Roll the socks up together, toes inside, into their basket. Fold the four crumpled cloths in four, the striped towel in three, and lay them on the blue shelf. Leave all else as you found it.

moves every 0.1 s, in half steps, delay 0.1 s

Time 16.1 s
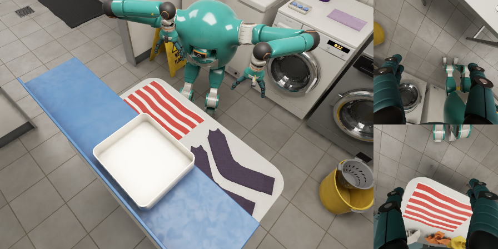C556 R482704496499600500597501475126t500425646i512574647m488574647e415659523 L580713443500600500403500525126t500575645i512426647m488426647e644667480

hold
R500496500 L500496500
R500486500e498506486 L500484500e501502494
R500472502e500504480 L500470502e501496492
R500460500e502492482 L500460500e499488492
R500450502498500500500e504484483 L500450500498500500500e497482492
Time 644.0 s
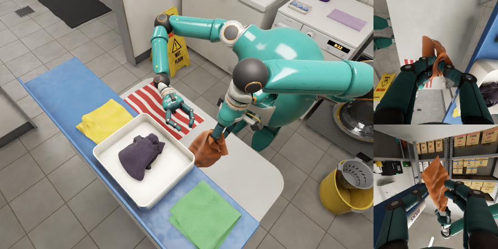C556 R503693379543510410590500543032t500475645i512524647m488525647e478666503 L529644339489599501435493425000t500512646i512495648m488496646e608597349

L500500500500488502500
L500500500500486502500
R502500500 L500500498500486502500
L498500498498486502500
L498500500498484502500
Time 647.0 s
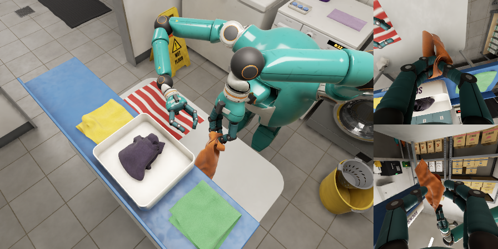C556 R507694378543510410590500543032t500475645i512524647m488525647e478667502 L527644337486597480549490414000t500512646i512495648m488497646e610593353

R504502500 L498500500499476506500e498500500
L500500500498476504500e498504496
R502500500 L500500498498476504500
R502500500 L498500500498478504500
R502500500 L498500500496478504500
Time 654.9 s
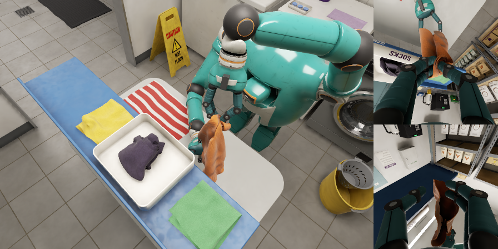C556 R519686330503463407600500504038t500472645i512527646m488527647e518729456 L524625340491594467593496464000t500512646i512495648m488497646e601590366

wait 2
Rt500505500i500496500m500495500
hold
Ri500496500m500495500
Rt500505500i500496500m500495500
Rt500505500i500496500m500495500
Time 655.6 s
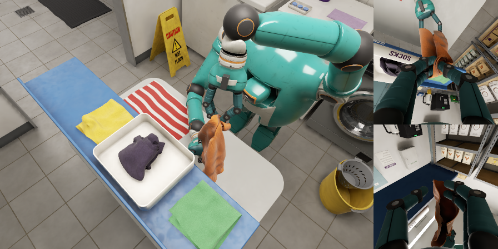C556 R519686330503464407600500504029t500477645i512524646m488522647e518729455 L524625340491594467593496464000t500512646i512495648m488497646e601590366

Ri500496500m500495500
Rt500505500i500496500m500495500
Rt500504500i500496500m500495500
Rt500504500i500496500m500495500
Rt500504500i500496500m500495500
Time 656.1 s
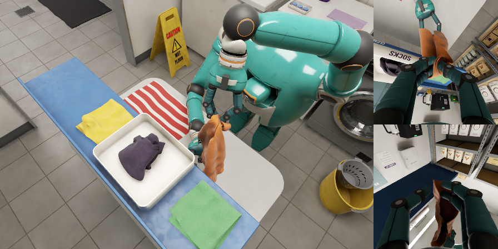C556 R519686330503464407600500504016t500483645i512518646m488516647e518729456 L524625340491594467593496464000t500512646i512495648m488497646e601590366

Rt500504500i500496500m500494500
Rt500504500i500496500m500494500
Rt500504500i500496500m500494500
Rt500504500i500496500m500494499
Rt500504500i500496500m500494499
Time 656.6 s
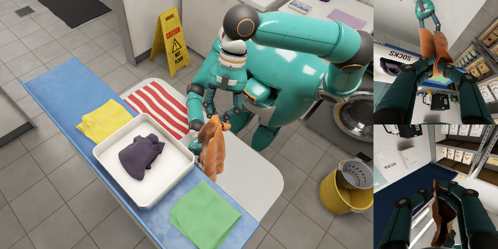C556 R519686330503464407600500504004t500489645i512513646m488508647e518729456 L524625340491594467593496464000t500512646i512495648m488497646e601590366

Rt500504500i500495500m500494500
Rt500505500i500495500
Rt500506500i500495500
Rt500502499i500495500m500496499
Ri500495500m500496498
